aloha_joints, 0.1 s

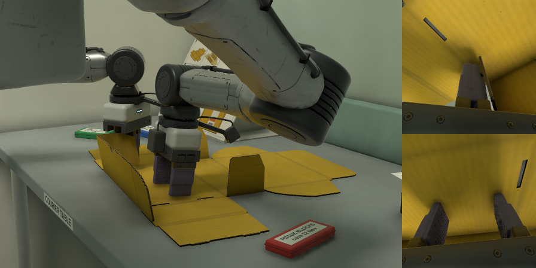R joints 58 0 -84 77 64 -87 97, 448 111 17, -11 5 -99, -38 -93 0, 66. L joints 41 46 -55 100 58 -91 -30, 492 279 34, 0 0 -100, -96 -28 0, 0. Torso joints 358. Base. Camera -244 -599 336, 72 66 -23, 68 -73 0
[0.714, 0.799, -0.967, 1.747, 1.011, -1.594, -0.526, 0.00, 1.006, 0.003, -1.466, 1.337, 1.122, -1.515, 1.695, 0.70, 0.358, 0.000, 0.000, 0.000]

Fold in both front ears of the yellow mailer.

[0.675, 0.781, -0.950, 1.819, 0.979, -1.628, -0.302, 0.00, 0.992, 0.003, -1.471, 1.331, 1.126, -1.507, 1.687, 0.70, 0.357, 0.000, 0.000, 0.000]
